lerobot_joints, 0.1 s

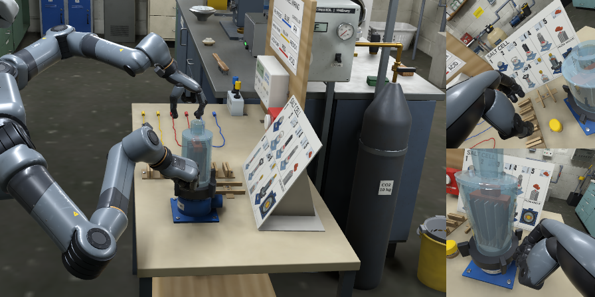R joints 28 54 -41 135 24 -79 97, 532 -92 972, 16 44 -89, 94 -34 1, 0, tips 24 43 81, 23 47 124, 6 44 75, -13 40 66. L joints 87 68 -70 116 70 -74 66, 603 110 1101, 0 0 -100, -100 10 0, 50, tips 17 -13 124, 27 -80 125, 6 -80 124, -13 -40 67. Torso joints 630. Camera 24 -1535 1744, 36 84 -39, 93 -37 6
{"right_j1.pos": 27.8, "right_j2.pos": 53.7, "right_j3.pos": -40.6, "right_j4.pos": 134.9, "right_j5.pos": 23.9, "right_j6.pos": -79.1, "right_j7.pos": 97.4, "right_grip.pos": 0, "right_thumb_x.pos": 23.8, "right_thumb_y.pos": 43.2, "right_thumb_z.pos": 80.8, "right_index_x.pos": 23.5, "right_index_y.pos": 46.8, "right_index_z.pos": 123.7, "right_middle_x.pos": 5.6, "right_middle_y.pos": 43.9, "right_middle_z.pos": 75.3, "right_ring_x.pos": -13.1, "right_ring_y.pos": 40.4, "right_ring_z.pos": 66.5, "left_j1.pos": 86.9, "left_j2.pos": 68.4, "left_j3.pos": -70.3, "left_j4.pos": 116.4, "left_j5.pos": 69.9, "left_j6.pos": -73.9, "left_j7.pos": 65.6, "left_grip.pos": 52, "left_thumb_x.pos": 16.9, "left_thumb_y.pos": -12.9, "left_thumb_z.pos": 123.6, "left_index_x.pos": 26.6, "left_index_y.pos": -79.9, "left_index_z.pos": 124.7, "left_middle_x.pos": 5.6, "left_middle_y.pos": -79.6, "left_middle_z.pos": 124.1, "left_ring_x.pos": -13.1, "left_ring_y.pos": -40.1, "left_ring_z.pos": 66.6, "t1.pos": 630.2}

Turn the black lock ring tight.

{"right_j1.pos": 30.8, "right_j2.pos": 56.5, "right_j3.pos": -35.4, "right_j4.pos": 126.7, "right_j5.pos": 36.9, "right_j6.pos": -70.0, "right_j7.pos": 84.0, "right_grip.pos": 0, "right_thumb_x.pos": 23.8, "right_thumb_y.pos": 43.5, "right_thumb_z.pos": 80.1, "right_index_x.pos": 23.7, "right_index_y.pos": 46.1, "right_index_z.pos": 123.5, "right_middle_x.pos": 5.6, "right_middle_y.pos": 43.7, "right_middle_z.pos": 75.5, "right_ring_x.pos": -13.0, "right_ring_y.pos": 40.5, "right_ring_z.pos": 66.4, "left_j1.pos": 86.8, "left_j2.pos": 68.4, "left_j3.pos": -70.3, "left_j4.pos": 116.3, "left_j5.pos": 69.9, "left_j6.pos": -73.7, "left_j7.pos": 65.5, "left_grip.pos": 52, "left_thumb_x.pos": 16.9, "left_thumb_y.pos": -13.0, "left_thumb_z.pos": 123.6, "left_index_x.pos": 26.7, "left_index_y.pos": -80.4, "left_index_z.pos": 124.8, "left_middle_x.pos": 5.6, "left_middle_y.pos": -80.3, "left_middle_z.pos": 124.5, "left_ring_x.pos": -13.2, "left_ring_y.pos": -40.3, "left_ring_z.pos": 66.7, "t1.pos": 630.0}
